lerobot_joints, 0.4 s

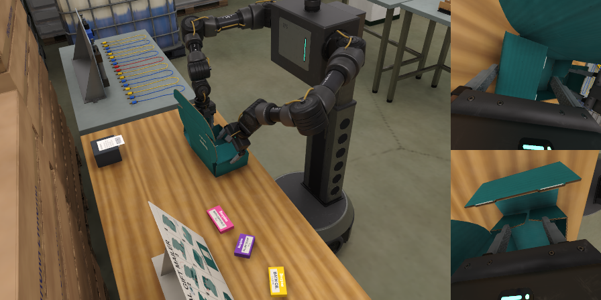R joints 90 15 -113 93 -67 -4 77, 523 -125 90, 5 0 -100, -100 -2 -5, 65. L joints 83 34 -110 112 -35 -25 -19, 520 95 111, 34 -46 -82, 2 -87 50, 110. Torso joints 788. Base. Camera 1062 1253 1117, -33 -71 -62, -88 47 -7
{"right_j1.pos": 90.2, "right_j2.pos": 15.2, "right_j3.pos": -112.5, "right_j4.pos": 93.3, "right_j5.pos": -66.6, "right_j6.pos": -3.7, "right_j7.pos": 76.8, "right_grip.pos": 59, "left_j1.pos": 83.3, "left_j2.pos": 33.9, "left_j3.pos": -109.6, "left_j4.pos": 112.3, "left_j5.pos": -35.0, "left_j6.pos": -24.8, "left_j7.pos": -18.7, "left_grip.pos": 100, "t1.pos": 788.1, "forward.pos": 0.0, "left.pos": 0.0, "turn_left.pos": 0.0}

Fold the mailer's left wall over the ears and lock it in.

{"right_j1.pos": 88.6, "right_j2.pos": 14.9, "right_j3.pos": -113.4, "right_j4.pos": 91.4, "right_j5.pos": -65.5, "right_j6.pos": -4.2, "right_j7.pos": 75.5, "right_grip.pos": 61, "left_j1.pos": 84.2, "left_j2.pos": 30.8, "left_j3.pos": -111.0, "left_j4.pos": 110.6, "left_j5.pos": -36.9, "left_j6.pos": -25.2, "left_j7.pos": -16.7, "left_grip.pos": 65, "t1.pos": 787.1, "forward.pos": 0.1, "left.pos": 0.0, "turn_left.pos": 0.0}
